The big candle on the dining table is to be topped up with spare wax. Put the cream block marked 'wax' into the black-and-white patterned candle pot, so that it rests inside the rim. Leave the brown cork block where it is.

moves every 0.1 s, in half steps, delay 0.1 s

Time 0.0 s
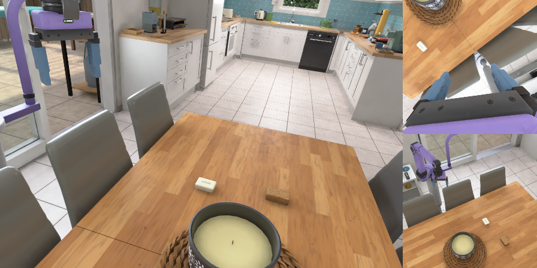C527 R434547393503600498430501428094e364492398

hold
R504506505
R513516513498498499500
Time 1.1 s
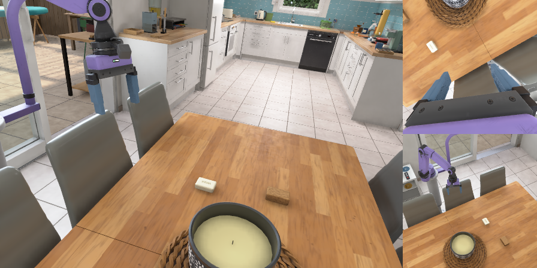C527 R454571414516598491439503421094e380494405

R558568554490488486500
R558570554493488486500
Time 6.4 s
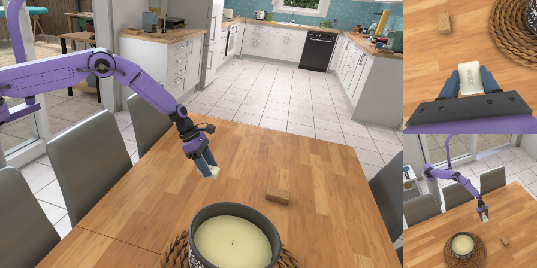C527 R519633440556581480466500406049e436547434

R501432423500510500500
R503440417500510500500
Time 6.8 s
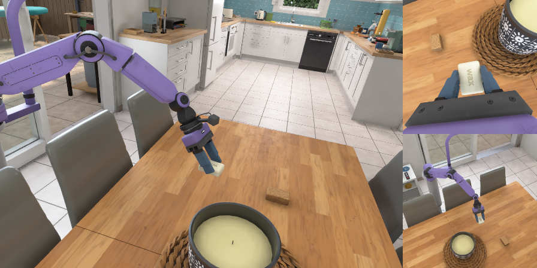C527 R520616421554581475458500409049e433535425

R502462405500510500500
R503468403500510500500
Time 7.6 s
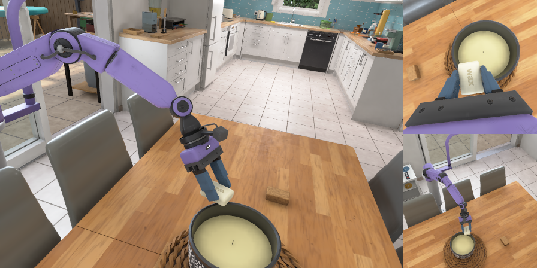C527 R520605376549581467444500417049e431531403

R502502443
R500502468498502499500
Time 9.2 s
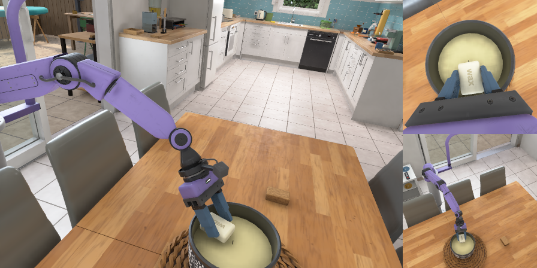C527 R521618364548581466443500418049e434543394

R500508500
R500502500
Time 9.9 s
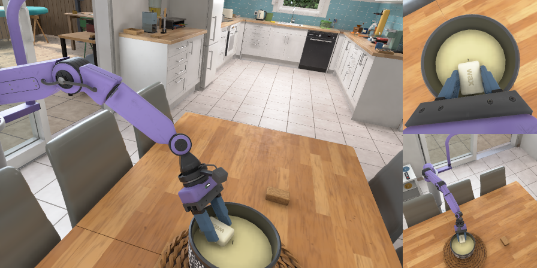C527 R521621364548581466443500418052e435544394

hold
R500494500
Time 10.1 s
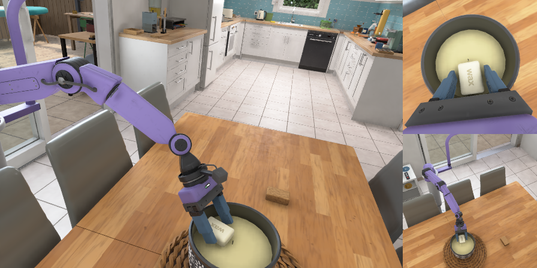C527 R521621364548581466443500418064e435544394

R500482500
R497460501500500500530
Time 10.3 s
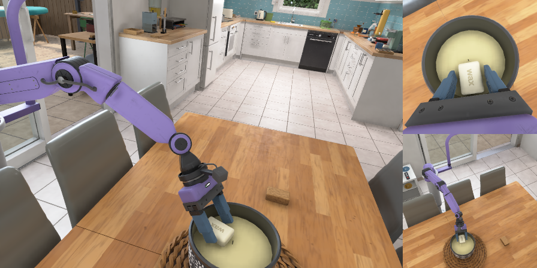C527 R521620364548581466443500418064e435544394

R493432503
R483416503
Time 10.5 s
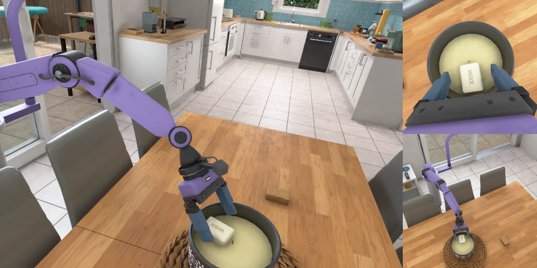C527 R521615364549581466443500418094e434541394

R468412508502500501500
R456420511502500504500
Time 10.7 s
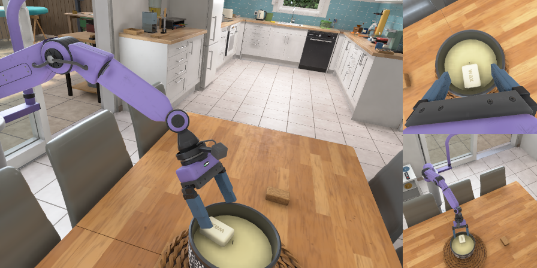C527 R519607364549580466443500418094e431534395

R446432516
R447452515
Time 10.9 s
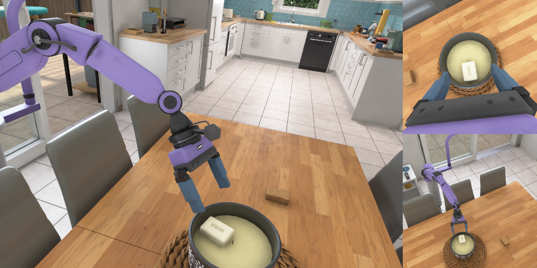C527 R513596366548581467443500418094e426526395

R462472510502500501500
R479486505
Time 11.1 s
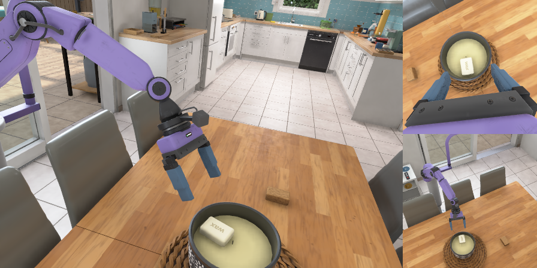C527 R508592367548581467443500418094e420518396

R492494502
hold
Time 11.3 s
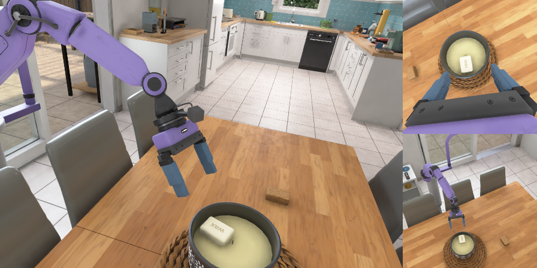C527 R506590368547582467443500418094e418516396

hold
hold
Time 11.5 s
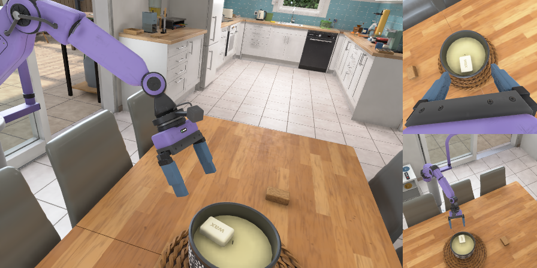C527 R505590368547582467443500418094e418516396

hold
hold
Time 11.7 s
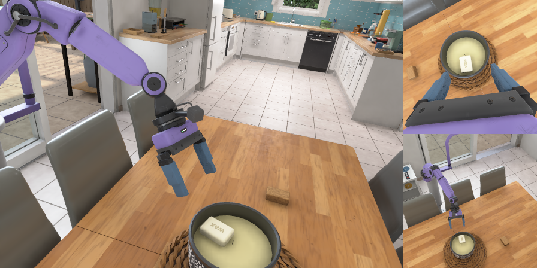C527 R505590368547582467443500418094e418516396

hold
hold
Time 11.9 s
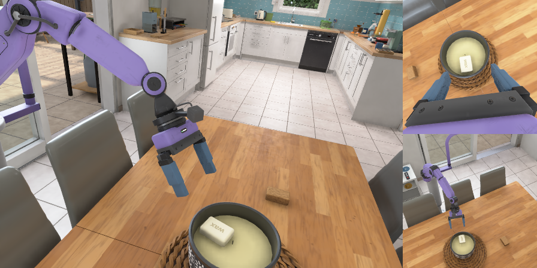C527 R505590368547582467443500418094e418516396

hold
hold
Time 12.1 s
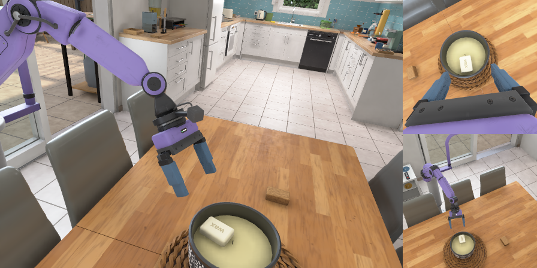C527 R505590368547582467443500418094e418516396

done
